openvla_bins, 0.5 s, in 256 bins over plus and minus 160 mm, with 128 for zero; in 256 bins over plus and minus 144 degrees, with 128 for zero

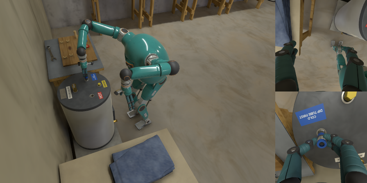R -459 -155 1685, -3 69 72, 16 72 -68, 14, tips 0 -17 144, 12 13 145, -12 17 146. L -77 62 1275, -3 69 73, -52 -63 57, 126, tips 0 75 145, 12 -74 147, -12 -74 147. Base. Camera 2001, 3 -69 -73

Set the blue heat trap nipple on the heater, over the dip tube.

129 128 127 126 167 169 0 128 128 128 128 128 128 128 128 128 128 128 128 128 128 128 255 128 128 128 128 128 128 128 128 128 128 128 128
